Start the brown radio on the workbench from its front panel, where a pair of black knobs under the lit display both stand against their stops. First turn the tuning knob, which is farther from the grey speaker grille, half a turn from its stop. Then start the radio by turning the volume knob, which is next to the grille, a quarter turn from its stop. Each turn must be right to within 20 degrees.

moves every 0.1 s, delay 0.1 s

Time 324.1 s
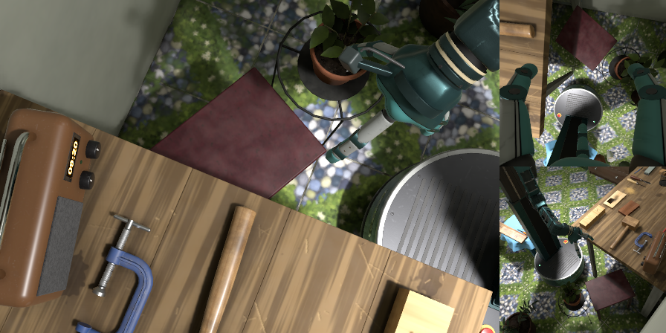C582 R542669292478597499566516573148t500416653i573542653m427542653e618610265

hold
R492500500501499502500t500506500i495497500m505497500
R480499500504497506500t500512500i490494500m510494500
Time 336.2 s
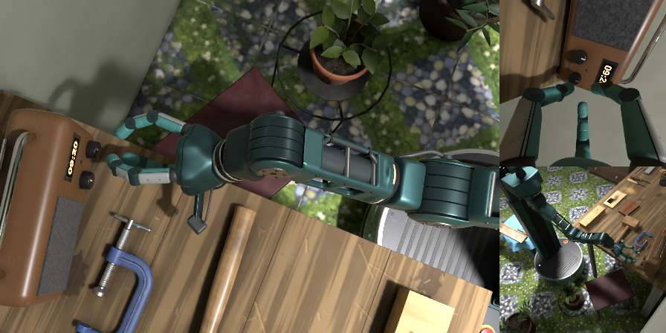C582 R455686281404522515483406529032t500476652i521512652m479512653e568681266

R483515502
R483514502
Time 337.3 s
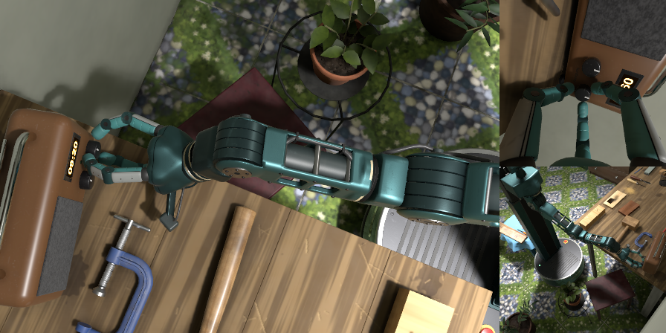C582 R445693283404522516483406529032t500476652i521512652m479512653e562672267

R499500500499499500500t500504501i497498501m505497500
Rt500505500
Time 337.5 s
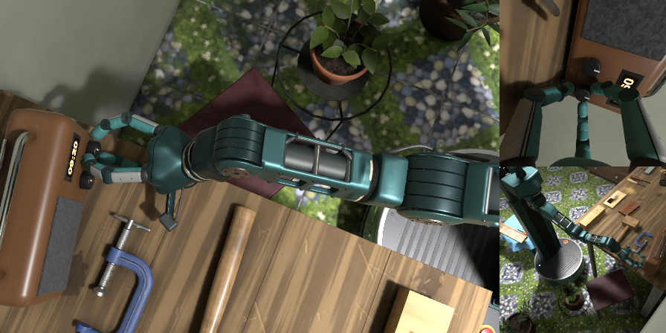C582 R445693283404522516483406529029t500477653i520511652m481511653e562672267

Rt500502499i499500500m501499499
Rt500506497i493496497m508496496
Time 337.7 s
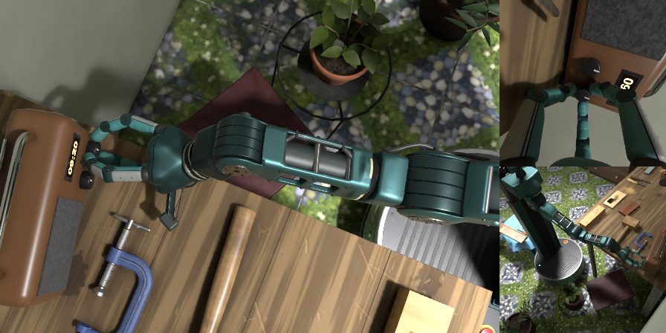C582 R445693283404523515483406530025t500479653i518510653m482510653e562672267

Rt500512494i486492492m515491491
R500500500499501500500t500515493i482490489m519489489
R500500500492502501500t500513494i484491491m517490491
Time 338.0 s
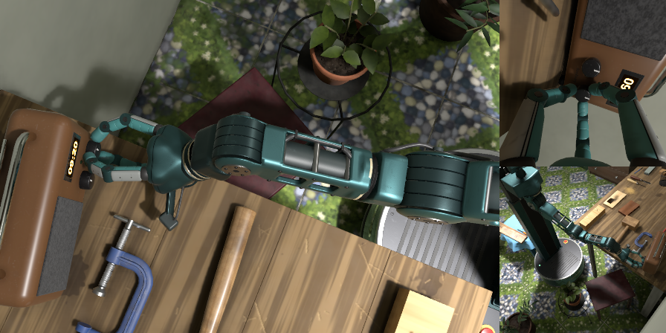C582 R445693283404523515483406530023t500480652i517510652m483510652e562672267

R501500500484504502500t500514494i483490490m518490490
R501500500474506504500t500514493m519489489
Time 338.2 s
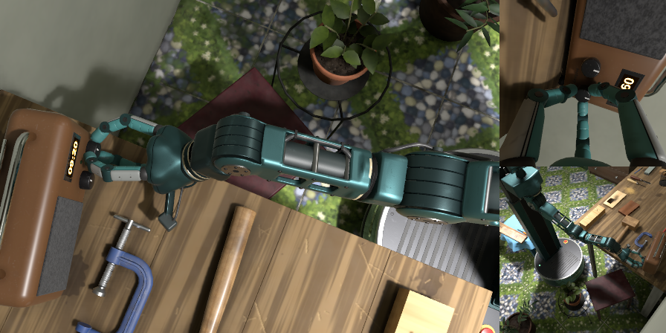C582 R445693283404523516484407534021t500481651i516509651m484509651e562672267

R501500500468507506500t500516492i480489488m521488487
R502500500465508506500t500514493i482490490m519489489
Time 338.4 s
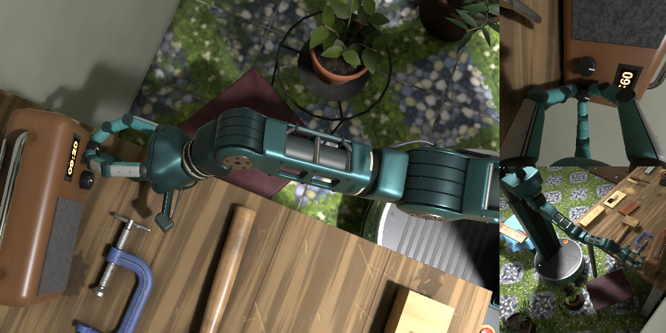C582 R445693283404523516489417554021t500481651i516509651m484509652e563672270

R502500500465508506500t500515492i481489488m521488487
R501500500465508506500t500517491i478488486m523487485
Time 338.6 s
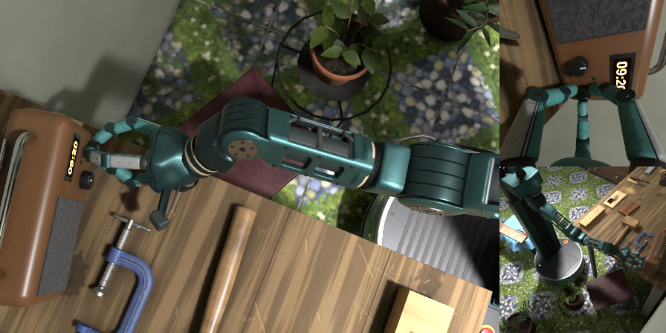C582 R445693283404523515494428569021t500481651i516509651m484509652e563673270

R501500500465508506500t500519490i476486484m526485482
R501500500465509506500t500519490i475486484m527485482
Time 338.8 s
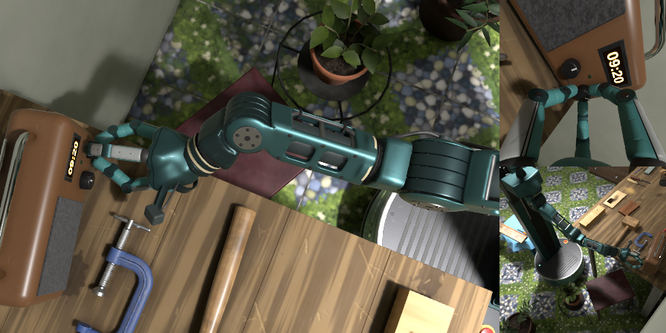C582 R445693283404523515501447585021t500482651i516509651m484509652e565674272

R501500500465509506500t500520490i474485483m528484481
R501500501465509506500t500517491i477487485m525486483
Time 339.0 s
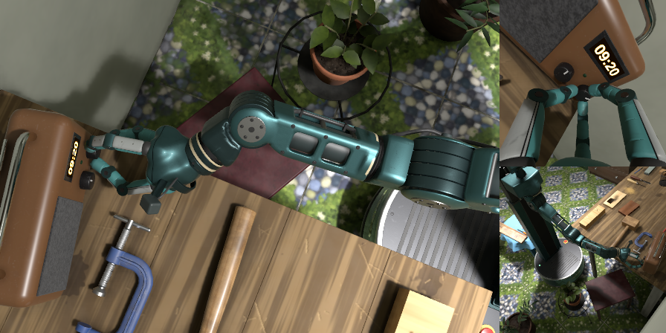C582 R445693283404522515508469595021t500482651i516509651m484510652e566675273

R500500501466508506500t500518491i475486484m527485481
R500501501472507505500m528484480
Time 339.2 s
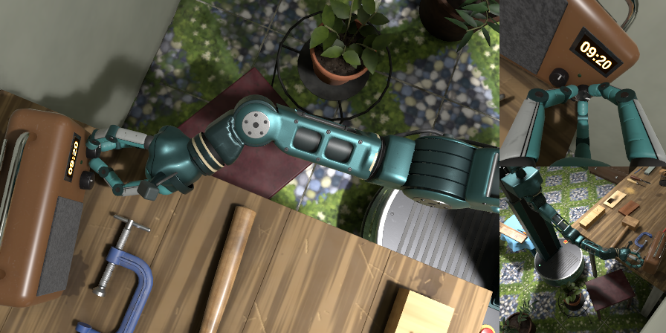C582 R445693282404522515514494599020t500483651i516509651m483510652e567676273

R500501501479505503500t500514493i480489488m522488486
R500501501489503501500t500505498i493496497m508496496
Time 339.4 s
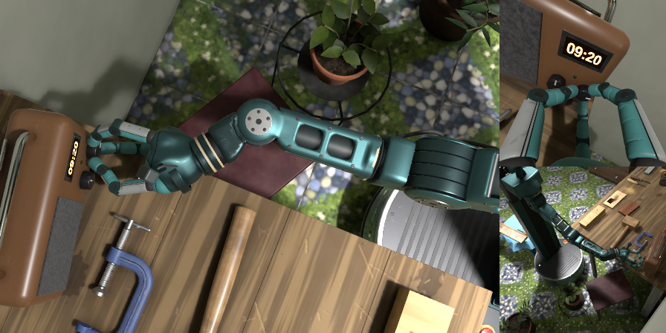C582 R445693282404522515519516597020t500483650i516509651m483510652e567677273

Rt500499500i501500500m499500500
Rt500498500m499501500
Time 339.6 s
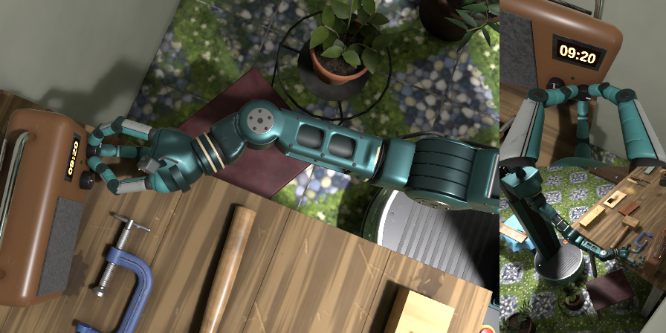C582 R445693282404522514520525595021t500483650i516509651m483510652e567677272

Rt500498500i501501500m498501500
hold
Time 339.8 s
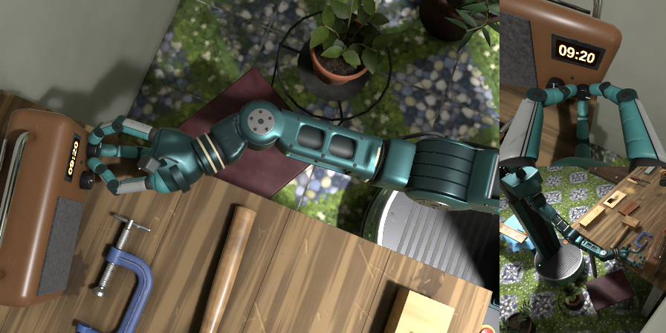C582 R445693283404522515521526594025t500480651i518510651m482511653e568678272

R499500500502500500500
R502499500509498499500
R504499499519496497500
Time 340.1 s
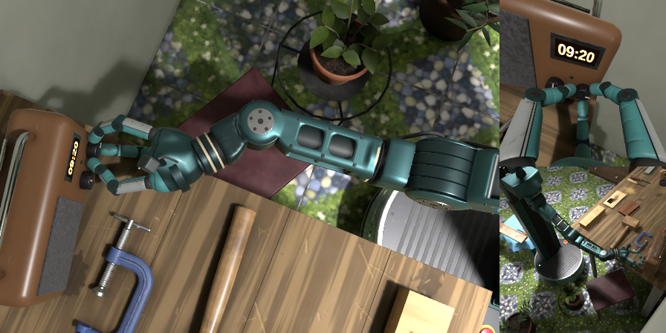C582 R445693283404522515521525595026t500479651i518511652m481511653e568678272

R505499500529493495500
R504499500536491493500
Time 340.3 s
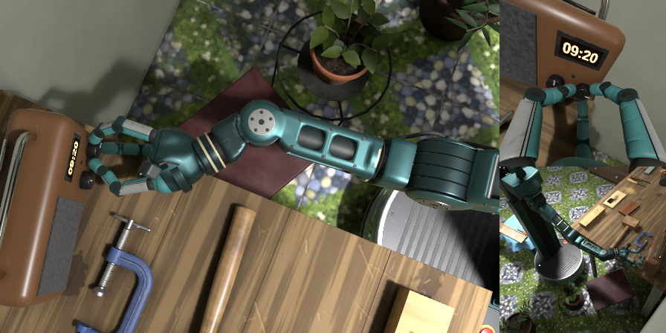C582 R446693283404522515519513597027t500479651i518511652m481511653e568678272

R503499500540491493500
R501500499540491493500m498501500
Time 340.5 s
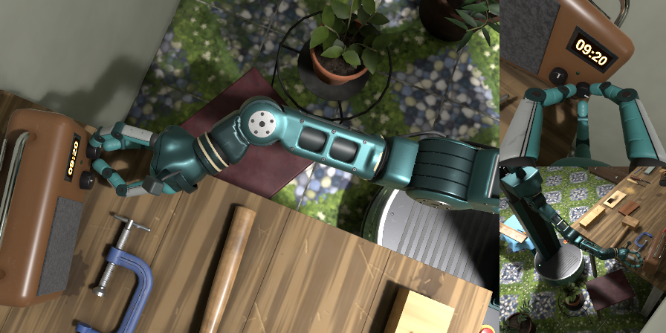C582 R447693283404522515513488598026t500479651i518511652m481511653e568678273

R500500499540491493500t500498501i501501500
R499500500540491493500t500497502i502501501
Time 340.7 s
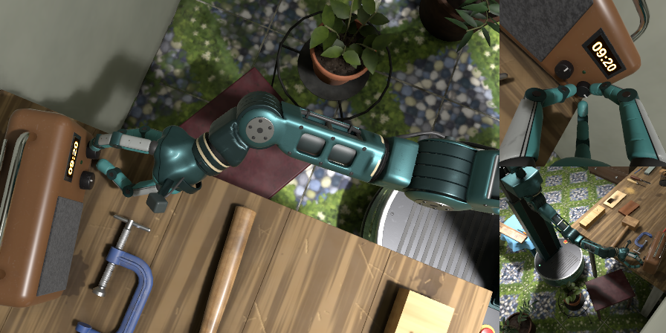C582 R447693283404522515505460591026t500480651i518511652m481511653e567677272

R497500500540491492500
R496500501539491493500t500498501i502501501
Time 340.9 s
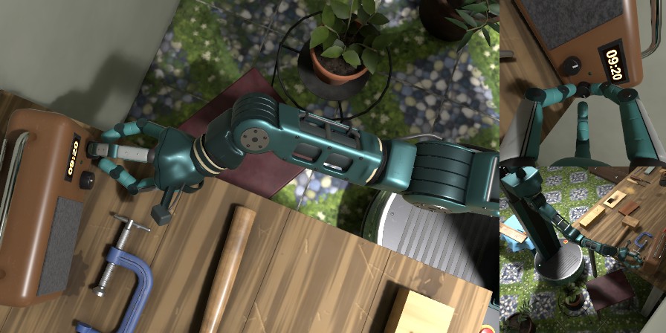C582 R447693282404522515497436577029t500478651i519511652m479512653e566676271

R496500501534493494500t500499500
R496501500526494495500t500499500
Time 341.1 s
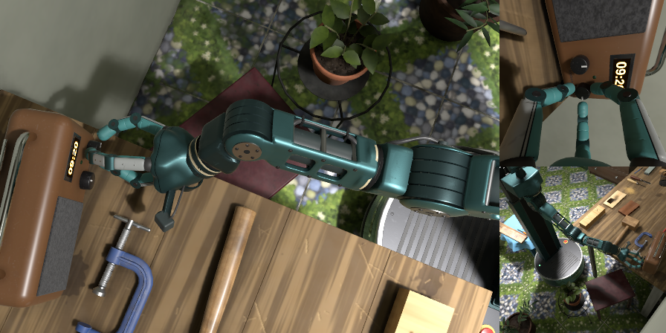C582 R446693283404522515489417555031t500477652i520512652m479512653e564674269

R497500500517497496500
R498501500509498498500
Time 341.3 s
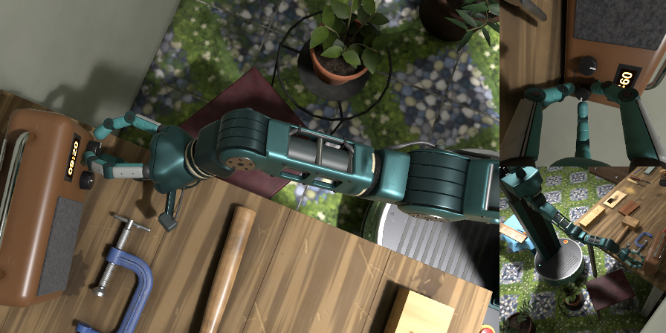C582 R446693283404522515485408537032t500476652i521512652m479512653e563672268

hold
hold
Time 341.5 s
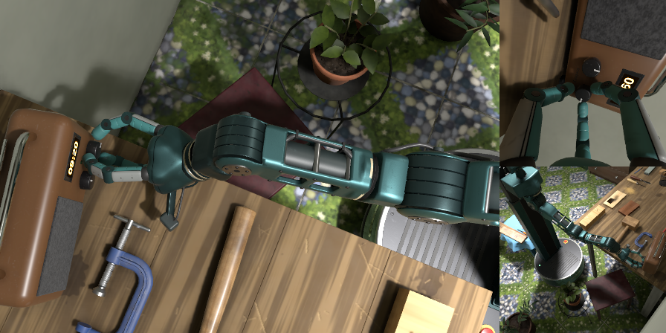C582 R445693283404523515482406530031t500476652i520512652m479512653e562672267

Ri502501501
hold
Ri503502501
R500500500
R501500500t500503500i499500501m503498500
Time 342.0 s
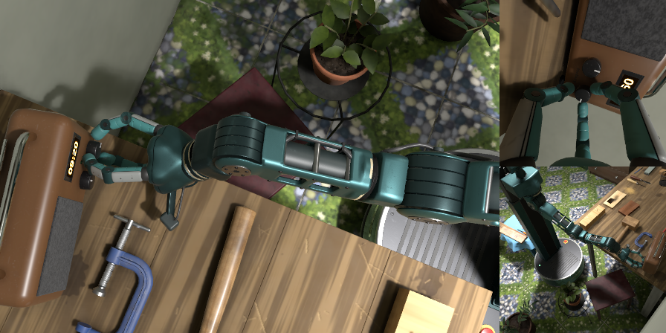C582 R445693283404523515482406529031t500476652i520512652m479512653e562672267

Rt500505500i497498501m505497500
Rt500505500i496498500
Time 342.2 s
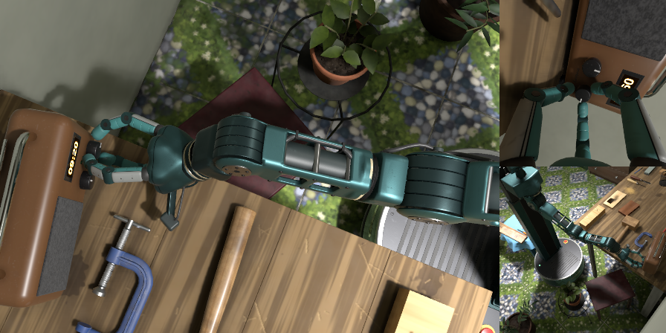C582 R445693283404523515482406529031t500476652i521512652m479512653e562672267

Rt500503499i496498498m504498498
Rt500508496i489494494m512493494
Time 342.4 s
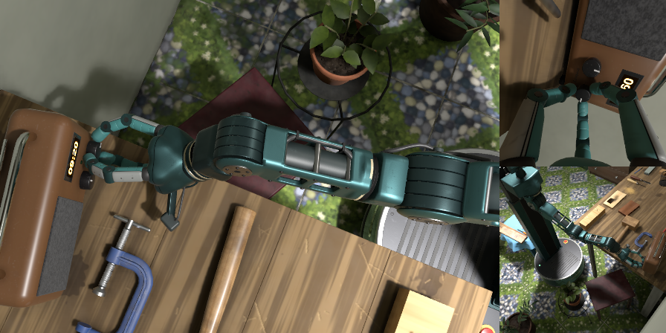C582 R445693283404523515482406530023t500481652i517510652m483510652e562672267

Rt500510495i487493493m513492493
R500500500499501500500i487493494m513492493
R501500500492502501500t500511495i485491492m516491491
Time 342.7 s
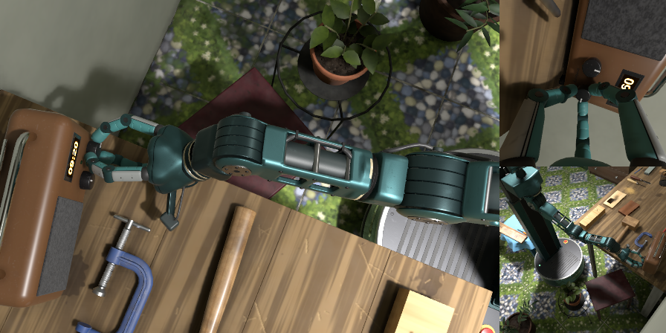C582 R445693283404523515482406530022t500481651i517510652m483510652e562672267

R501500500483504503500t500512495
R501500500474506505500
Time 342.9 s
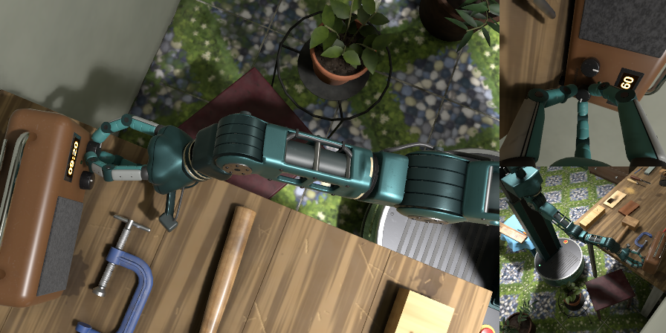C582 R445693283404523516484408536021t500481651i517510651m484509652e562672267

R501500500468507505500t500514493i483490490m518489489
R502500500466508506500t500515493i481489489m520488488
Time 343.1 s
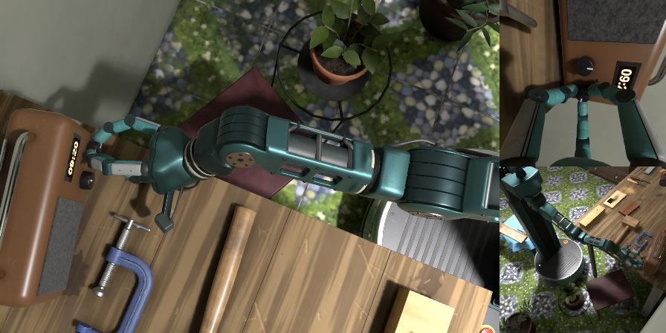C582 R445693283404523516489417554021t500482651i517510651m484510652e563673268

R502500500465508506500t500513494i483490491m518489489
R501500500465508506500t500514493i481489490m520488488
